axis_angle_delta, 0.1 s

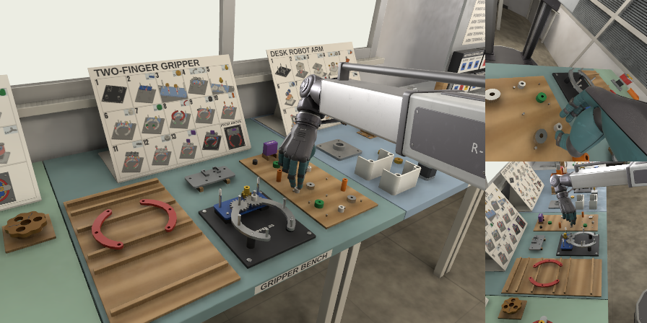R 686 -132 35, 0 0 -100, -56 83 0, 23, tips 15 29 122, 24 67 123, 6 67 123, -9 31 79, -18 32 70. Base. Camera 83 401 510, 75 -45 -48, -49 -87 5

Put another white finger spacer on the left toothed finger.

position: 0.0 0.1 -0.6; gripper: 2.4; thumb: 0.0 0.0 0.0; index: 0.0 0.1 0.0; middle: 0.0 0.0 0.0; ring: 0.0 0.0 -0.1; little: 0.0 0.0 0.0
base: 0.0 0.0 0.0
